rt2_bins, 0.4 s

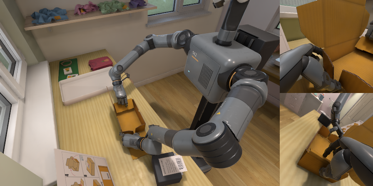R 500 -182 58, 0 19 -98, -2 98 19, 18, tips 17 22 124, 26 69 125, 6 44 75, -13 40 67. L 522 40 20, -1 -65 -76, -96 21 -17, 52, tips 27 1 123, 28 -92 125, 6 -44 74, -13 -41 65. Base. Camera 565 489 783, -19 -70 -69, -96 28 -2

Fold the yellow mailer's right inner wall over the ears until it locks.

0 127 126 128 130 128 128 255 128 133 127 127 124 127 128 128 126 128 128 126 128 128 128 128 128 128 125 128 128 128 128 128 128 128 128 128 128 128 128 128 128 128
